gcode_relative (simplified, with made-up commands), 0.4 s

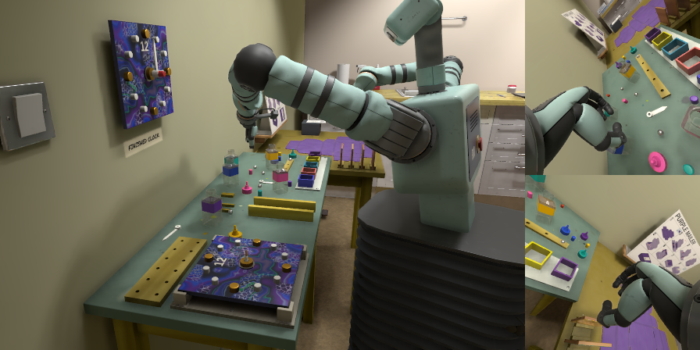R 469 -384 143, 0 0 -100, 100 0 0, 16, tips 13 19 90, 14 60 91, 5 36 62. L 566 89 127, 0 1 -100, -65 76 0, 10, tips 14 -24 91, 14 -55 92, 5 -37 62. Base. Camera -113 971 430, 55 -76 -34, -81 -58 -1

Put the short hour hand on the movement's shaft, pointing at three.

T1 G91 G1 X0.0 Y0.5 Z0.2 A0.1 B0.0 C0.0 S16.0
T2 G91 G1 X-0.3 Y-5.4 Z-12.4 A0.1 B0.0 C-4.3 S9.9
